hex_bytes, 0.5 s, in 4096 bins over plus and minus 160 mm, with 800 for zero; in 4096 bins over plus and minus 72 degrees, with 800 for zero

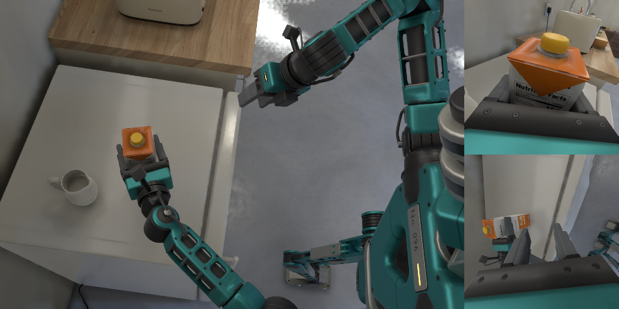R 99 660 461, -46 88 14, 87 41 28, 42. L -154 793 407, -34 17 92, 94 1 35, 74. Camera 954, 7 89 44, 100 -8 0

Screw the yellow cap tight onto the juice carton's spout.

80A7F980B8008008008DD7FA7FD803805806801000
